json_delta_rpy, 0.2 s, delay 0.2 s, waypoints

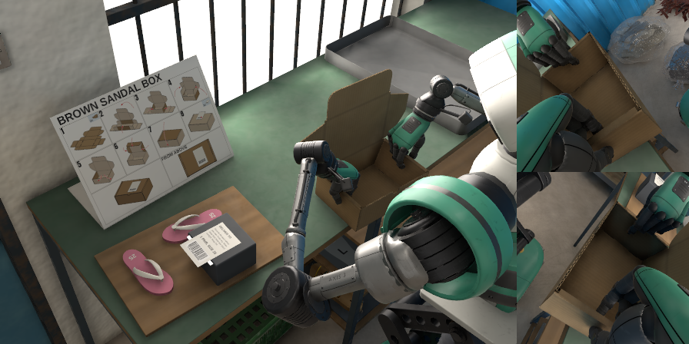R 360 -215 884, -1 -9 -100, 12 99 -9, 5, tips 15 31 123, 16 58 123, 7 44 65, -10 42 58, -22 41 53. L 384 9 879, 1 2 -100, 11 99 2, 0, tips 15 -41 122, 16 -59 123, 7 -45 63, -10 -43 56, -22 -41 51. Base. Camera -189 792 1867, 54 -48 -69, -66 -75 1

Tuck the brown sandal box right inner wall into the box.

{"right": {"position": {"x": 0.3, "y": -3.0, "z": -1.3}, "rotation": {"roll": -0.7, "pitch": 0.3, "yaw": 0.0}, "grip": 0.00, "thumb": {"thumb_x": 3.5, "thumb_y": 26.4, "thumb_z": -9.5}, "index": {"index_x": 3.7, "index_y": -19.5, "index_z": -8.0}, "middle": {"middle_x": 0.0, "middle_y": 0.0, "middle_z": -0.4}, "ring": {"ring_x": 0.0, "ring_y": 1.0, "ring_z": -0.7}, "little": {"little_x": 0.8, "little_y": -0.1, "little_z": 0.3}}, "left": {"position": {"x": -1.0, "y": -0.3, "z": -8.0}, "rotation": {"roll": 0.4, "pitch": 0.4, "yaw": -0.1}, "thumb": {"thumb_x": 4.3, "thumb_y": -26.4, "thumb_z": -13.0}, "index": {"index_x": 4.7, "index_y": 25.0, "index_z": -11.5}, "middle": {"middle_x": 0.0, "middle_y": 0.9, "middle_z": 0.1}, "ring": {"ring_x": -0.2, "ring_y": 0.5, "ring_z": 0.4}, "little": {"little_x": 0.4, "little_y": 0.0, "little_z": 0.0}}, "base": {"forward": 0.2, "left": -0.6, "turn_left": 0.0}}
